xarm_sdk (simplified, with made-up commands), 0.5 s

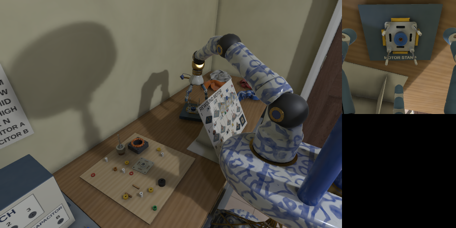R 575 -342 136, 5 1 -100, -19 -98 -2, 138, tips 0 -76 147, 68 39 147, -68 39 147. Base. Camera 64 634 681, 49 -69 -53, -82 -58 0
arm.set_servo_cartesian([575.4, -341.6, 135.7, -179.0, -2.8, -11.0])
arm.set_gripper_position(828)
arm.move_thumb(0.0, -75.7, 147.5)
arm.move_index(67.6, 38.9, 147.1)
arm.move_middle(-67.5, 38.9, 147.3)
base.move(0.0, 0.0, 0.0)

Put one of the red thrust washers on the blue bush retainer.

arm.set_servo_cartesian([570.4, -240.7, 137.5, -179.2, -2.2, -8.8])
arm.set_gripper_position(604)
arm.move_thumb(0.0, -62.4, 146.6)
arm.move_index(46.8, 27.4, 146.4)
arm.move_middle(-48.4, 27.8, 146.6)
base.move(0.0, -0.2, 0.0)
